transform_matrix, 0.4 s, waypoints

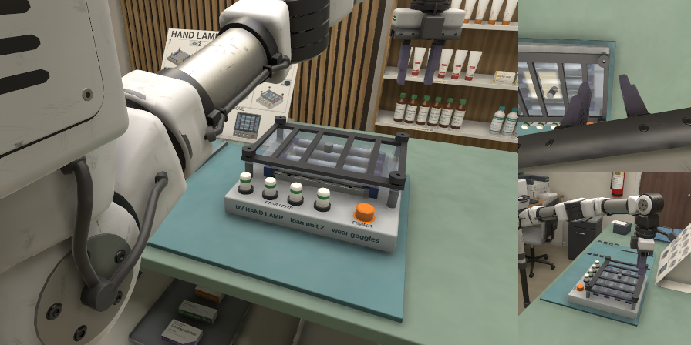R 894 -217 231, 2 -2 -100, 25 -97 2, 39. Base. Camera 145 -184 394, 82 32 -48, 36 -93 1
matrix: 0.968 0.249 0.015 0.894 0.250 -0.968 -0.015 -0.217 0.011 0.019 -1.000 0.231; gripper: 0.039
base: 0.000 0.000 0.000

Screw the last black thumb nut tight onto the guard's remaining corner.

done
